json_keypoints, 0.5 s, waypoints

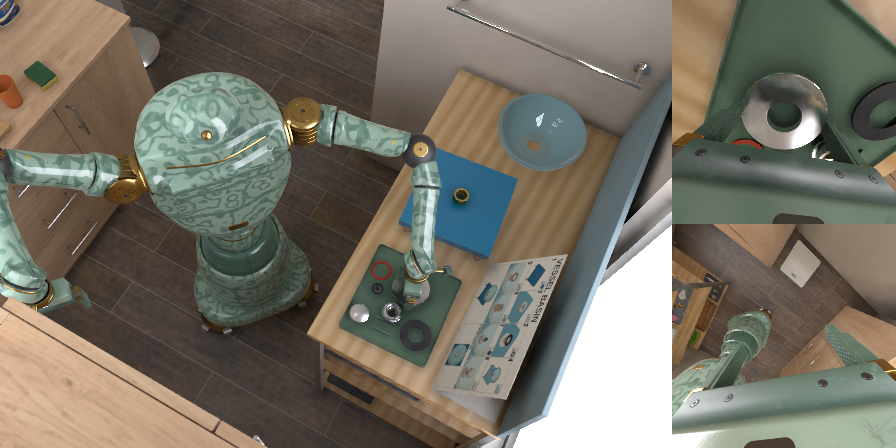R 345 -453 373, 0 0 -100, 0 -100 0, 110. L 485 408 27, -1 0 -100, 85 -52 -1, 108. Base. Camera 971 -50 1808, -38 17 -91, 36 93 2
{"right": {"points": [345.3, -453.3, 493.1, 345.1, -388.3, 373.1, 345.4, -518.3, 373.1]}, "left": {"points": [485.4, 407.8, 147.0, 539.0, 374.8, 26.6, 430.3, 441.4, 27.5]}, "base": [0.0, 0.0, 0.000]}

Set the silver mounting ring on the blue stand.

{"right": {"points": [344.6, -453.5, 493.3, 344.5, -388.6, 373.3, 344.8, -518.6, 373.3]}, "left": {"points": [441.7, 462.0, 225.9, 493.6, 438.4, 105.7, 389.0, 486.3, 106.2]}}
